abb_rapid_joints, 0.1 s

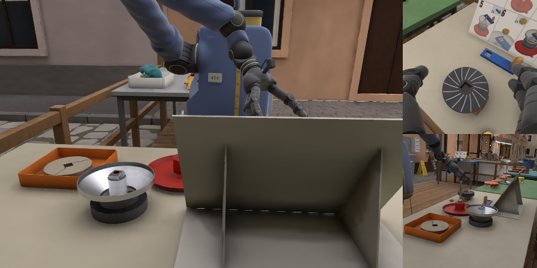R joints 128 13 -110 130 -47 -27 -105, 644 208 954, 59 49 -64, 64 -77 1, 148, tips 0 -86 176, 15 84 178, -15 84 178. Torso joints 467. Base. Camera 1488 136 1185, -93 -17 -32, -18 98 0
MoveAbsJ [128.3,13.2,-110.1,129.8,-46.5,-26.9,-104.5], vmax, fine, tool0;
g_MoveTo 147.7;
Set_thumb [0.0,-86.1,176.3];
Set_index [15.2,84.3,178.4];
Set_middle [-15.2,84.0,177.7];
Set_torso [466.7];
Set_base [0.0,0.0,0.0];

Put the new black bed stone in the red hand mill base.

MoveAbsJ [126.1,13.0,-110.8,129.9,-45.2,-29.3,-106.4], vmax, fine, tool0;
g_MoveTo 147.1;
Set_thumb [0.0,-86.0,176.4];
Set_index [15.2,83.5,178.3];
Set_base [-0.1,0.1,0.0];
